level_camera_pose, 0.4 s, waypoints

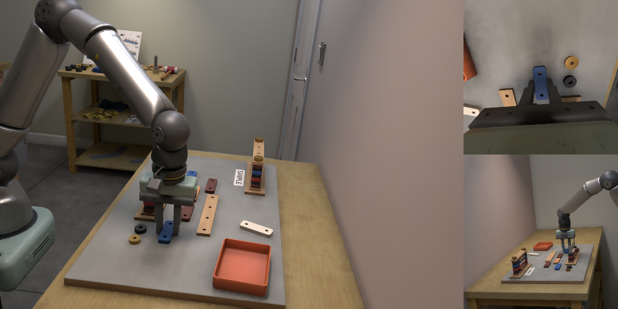R -99 468 699, 0 100 0, -100 0 8, 25. Base. Camera 501, 3 38 93, 100 -8 0
R475617425500600500400500508025 B500500500

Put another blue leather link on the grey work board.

R475617425500600500400500507037
